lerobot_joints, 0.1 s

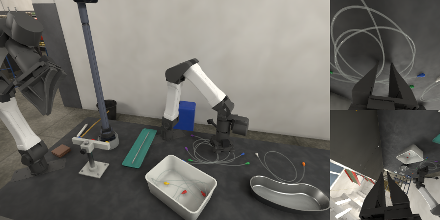R joints 48 -14 66 80 103 -32, 281 -144 373, 65 39 -65, -76 38 -52, 11. L joints -35 6 123 46 88 -54, 266 480 13, 9 2 -100, 33 94 5, 31. Camera 777 -7 602, -81 33 -49, 38 92 0
{"right_j1.pos": 48.4, "right_j2.pos": -13.8, "right_j3.pos": 66.2, "right_j4.pos": 79.8, "right_j5.pos": 102.9, "right_j6.pos": -32.4, "right_grip.pos": 15, "left_j1.pos": -34.9, "left_j2.pos": 6.1, "left_j3.pos": 122.9, "left_j4.pos": 46.1, "left_j5.pos": 88.0, "left_j6.pos": -54.3, "left_grip.pos": 41}

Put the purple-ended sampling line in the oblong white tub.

{"right_j1.pos": 48.4, "right_j2.pos": -13.8, "right_j3.pos": 66.2, "right_j4.pos": 79.8, "right_j5.pos": 102.9, "right_j6.pos": -32.4, "right_grip.pos": 15, "left_j1.pos": -34.8, "left_j2.pos": 6.1, "left_j3.pos": 123.0, "left_j4.pos": 47.9, "left_j5.pos": 86.2, "left_j6.pos": -54.1, "left_grip.pos": 10}
